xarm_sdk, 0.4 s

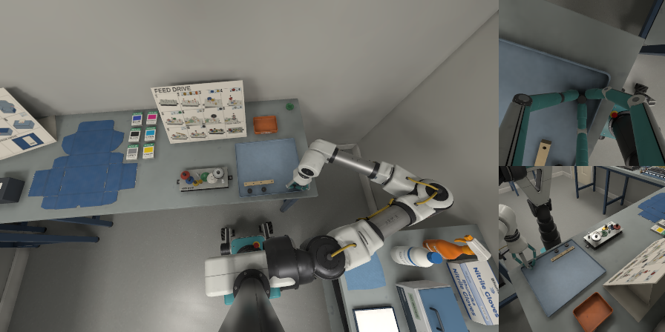R 347 -269 817, 0 0 -100, -97 23 0, 12, tips 0 -12 200, 11 6 200, -11 7 200. Base. Camera 105 -16 1789, 36 -4 -93, -12 -99 0
arm.set_servo_cartesian([346.9, -269.3, 816.8, -179.8, 0.1, -103.2])
arm.set_gripper_position(60)
arm.move_thumb(0.0, -12.3, 200.0)
arm.move_index(11.1, 6.0, 200.5)
arm.move_middle(-10.9, 6.5, 200.4)
base.move(0.0, 0.0, 0.0)

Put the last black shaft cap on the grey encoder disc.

arm.set_servo_cartesian([347.2, -269.2, 824.7, -179.8, 0.1, -103.2])
arm.set_gripper_position(0)
arm.move_thumb(0.0, -4.7, 197.0)
arm.move_index(-0.5, -0.2, 195.3)
arm.move_middle(0.4, -0.3, 195.2)
base.move(0.0, 0.1, 0.0)
